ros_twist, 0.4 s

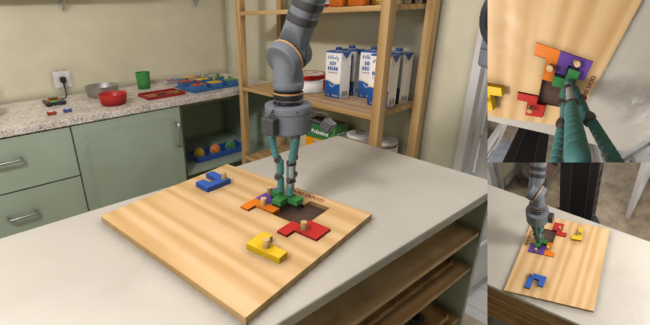R 599 54 55, 1 0 -100, 95 -32 1, 13. Camera 19 576 433, 76 -53 -37, -58 -81 -4

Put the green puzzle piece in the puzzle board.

twist: {linear: {x: 0.001, y: -0.001, z: -0.022}, angular: {x: 0.03, y: 0.03, z: 0.06}}
gripper: {position: 0.000}
